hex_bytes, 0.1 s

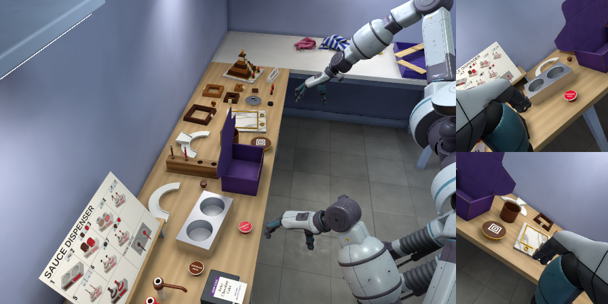R 434 1029 1586, 0 100 0, -98 0 19, 119, tips 21 -14 152, 30 130 154, 6 130 155. L 202 1007 702, -9 100 3, 93 9 -36, 119, tips 21 14 152, 30 -130 154, 6 -130 154. Base. Camera 1234, -1 66 75, 100 1 0

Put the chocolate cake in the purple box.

8008008008008008000008008008008008008008008008008008008008008008000008008008008008008008008008007D27C4807
